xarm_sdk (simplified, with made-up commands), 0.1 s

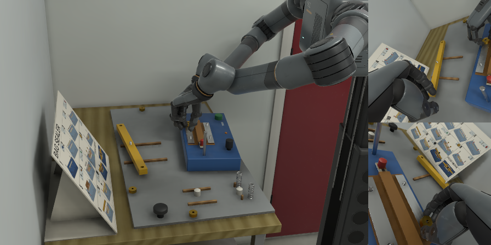R 501 -126 90, -1 0 -100, 82 57 -1, 16, tips 16 30 123, 25 64 125, 6 61 124, -14 43 56. L 521 148 207, -1 0 -100, -82 57 1, 12, tips 16 -33 124, 25 -61 125, 6 -61 124, -13 -40 67. Base. Camera 590 1430 840, -4 -90 -44, -100 3 3
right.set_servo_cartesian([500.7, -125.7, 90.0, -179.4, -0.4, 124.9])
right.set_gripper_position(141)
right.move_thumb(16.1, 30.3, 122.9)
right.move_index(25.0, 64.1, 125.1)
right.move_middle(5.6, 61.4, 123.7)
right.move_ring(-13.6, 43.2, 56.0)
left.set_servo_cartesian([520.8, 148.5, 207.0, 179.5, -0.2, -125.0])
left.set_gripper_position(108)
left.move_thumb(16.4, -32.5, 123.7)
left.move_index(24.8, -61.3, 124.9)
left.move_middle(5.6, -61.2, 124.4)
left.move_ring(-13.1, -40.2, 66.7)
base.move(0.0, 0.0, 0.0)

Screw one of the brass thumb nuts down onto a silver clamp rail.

right.set_servo_cartesian([499.0, -123.4, 90.0, -179.9, 0.1, 98.9])
right.set_gripper_position(8)
right.move_thumb(19.1, 40.6, 120.0)
right.move_index(24.1, 57.1, 123.2)
right.move_middle(5.6, 57.6, 122.3)
right.move_ring(-13.4, 43.3, 56.0)
left.set_servo_cartesian([520.1, 149.7, 207.4, 179.6, -0.2, -125.0])
left.set_gripper_position(109)
left.move_thumb(16.5, -32.8, 123.9)
left.move_index(24.9, -60.8, 125.1)
left.move_middle(5.6, -61.2, 124.7)
left.move_ring(-13.3, -40.3, 66.0)
base.move(-0.1, 0.0, 0.0)
